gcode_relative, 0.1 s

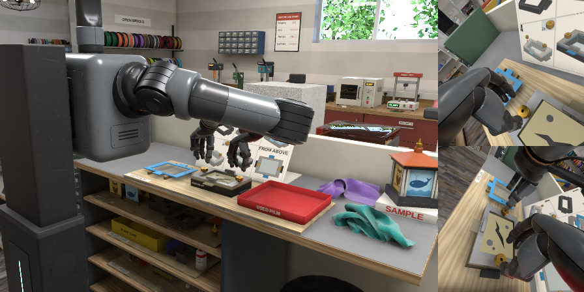R 507 -138 108, -1 1 -100, 30 95 1, 37, tips 17 22 123, 26 75 124, 6 75 124, -13 40 66. L 501 19 107, 0 0 -100, -34 -94 0, 37, tips 17 -22 123, 26 -75 125, 6 -76 124, -13 -40 66. Base. Camera -472 -839 473, 75 61 -24, 63 -77 2

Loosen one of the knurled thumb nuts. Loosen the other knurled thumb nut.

T1 G91 G1 X1.6 Y-0.8 Z-6.0 A0.0 B0.0 C0.0 S31.4
T1 M100 (index) -0.2 -1.0 0.0
T2 G91 G1 X1.0 Y-0.2 Z-5.9 A0.0 B0.0 C0.0 S33.2
